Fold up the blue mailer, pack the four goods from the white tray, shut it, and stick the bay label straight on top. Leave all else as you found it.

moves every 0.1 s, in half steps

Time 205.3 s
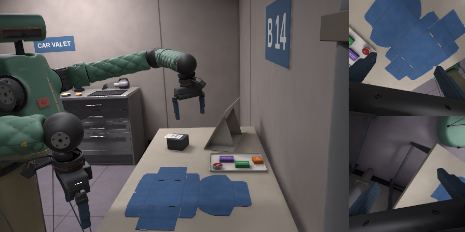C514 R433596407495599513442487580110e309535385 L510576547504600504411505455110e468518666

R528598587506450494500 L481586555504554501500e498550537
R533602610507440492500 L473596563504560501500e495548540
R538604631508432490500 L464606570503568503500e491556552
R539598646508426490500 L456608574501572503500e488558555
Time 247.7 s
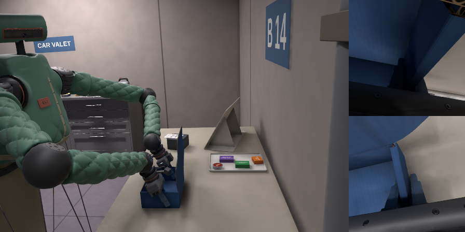C514 R481667526543590496489500401015e409568423 L488666587546588496511499599012e445581709

hold
hold
hold
hold
R494478500498500493500 L493474502
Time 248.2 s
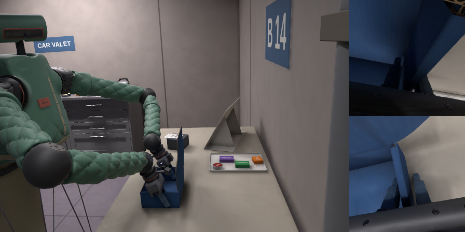C514 R481666526543590495489500401024e409568423 L488666587546588496511499599024e445581709

R484446499498500489500 L482430502499500497500
R472420495499500491503 L472400508499500497503
R466406489 L466398520500500500500
R462416470501504504505 L467418542500496506507
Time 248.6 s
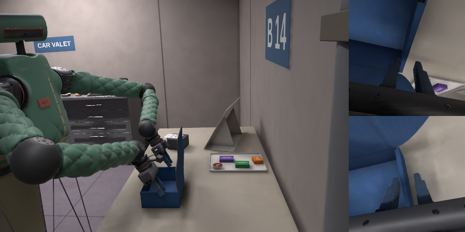C514 R475650524548588495489500401029e405562418 L482646590547588495511500599031e444574714

R455438445502510511500 L473446569500490513500
R460450430507526517500 L488476580499474516506
R470446427511546523500e459466465 L511494575495452515500
R481438430513562523500e469466473 L524506565496436513505e490506511
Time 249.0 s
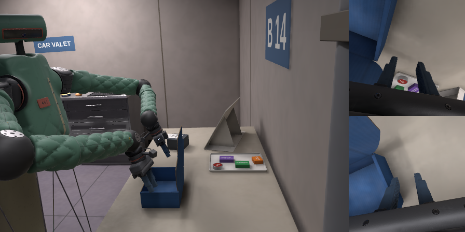C514 R468638510534593491466503406029e395554408 L482642606538593503486502599042e437569725

R486434434515568524500e474472478 L530510561496430513500e497504503
R493430445516570522500e480476485 L531508559494430513506e495508503
R501426460516568520500e489478490 L533506553492430512500
R510422482518566517503e506478502 L537506546490430509505
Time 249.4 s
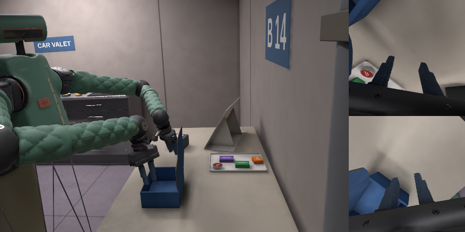C514 R467624500514598490424505435029e388548403 L489644617524596514439503579053e435570727

R521420501518562515500 L542506539489430507500
R533418522519558513505 L545508530489432507504
R543414536520558509500 L551508519487432506500
R548412546521558507500 L554506510486432504505
